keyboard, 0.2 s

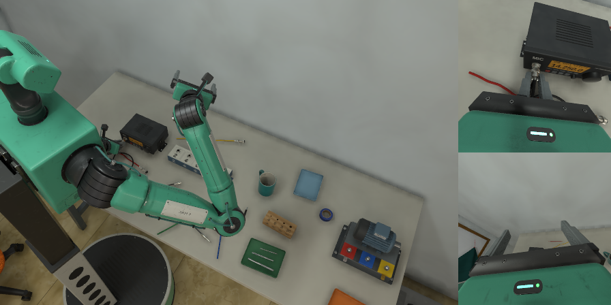R -90 870 917, 1 31 95, 93 34 -12, 110. L -504 1539 1175, 35 67 66, 89 -1 -46, 16. Base. Camera 2388, 2 81 59, 100 -2 0

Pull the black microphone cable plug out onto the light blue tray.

L> a1 r1 s2 x16
